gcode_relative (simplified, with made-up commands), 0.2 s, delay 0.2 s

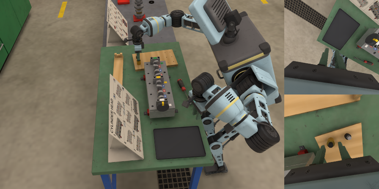R 590 -381 87, 1 -1 -100, 1 -100 1, 42. L 347 366 297, 0 0 -100, 31 -95 0, 21. Base. Camera 618 1098 1229, -2 -69 -72, -100 7 -4

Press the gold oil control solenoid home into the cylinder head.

T1 G91 G1 X-1.8 Y2.6 Z-17.2
